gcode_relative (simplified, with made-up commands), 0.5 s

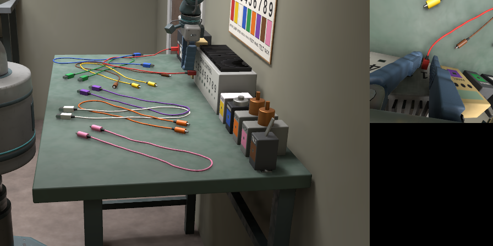R 664 -80 65, 2 13 -99, 26 96 13, 22. Base. Camera -87 -1609 520, 41 84 -36, 90 -43 4

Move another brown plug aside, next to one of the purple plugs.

G91 G1 X-47.7 Y-28.3 Z25.9 A3.0 B-1.5 C-17.7 S21.8
